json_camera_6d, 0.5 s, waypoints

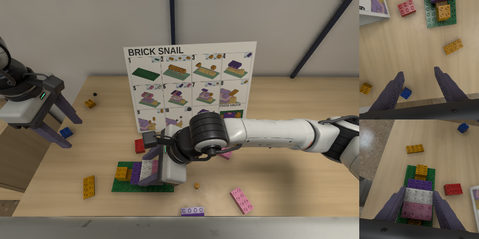R -98 147 452, -58 48 66, 0 -81 59, 62. L -320 37 458, 0 58 81, 0 81 -58, 71. Base. Head 0 54. Camera 522, 0 -58 -81
{"right": {"position": [-0.098, 0.147, 0.452], "rotation": [-0.817, -0.339, -0.467, 0.002, -0.811, 0.585], "gripper": 0.062}, "left": {"position": [-0.320, 0.037, 0.458], "rotation": [1.000, 0.004, 0.001, -0.002, 0.813, -0.583], "gripper": 0.071}, "base": [0.000, 0.000, 0.000], "head": [0.000, 0.949]}

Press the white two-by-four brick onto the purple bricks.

{"right": {"position": [-0.098, 0.147, 0.452], "rotation": [-0.821, -0.334, -0.462, 0.002, -0.811, 0.585], "gripper": 0.072}, "left": {"position": [-0.320, 0.036, 0.458], "rotation": [1.000, 0.002, 0.001, -0.001, 0.813, -0.583], "gripper": 0.071}, "base": [0.000, 0.000, 0.000], "head": [0.000, 0.949]}
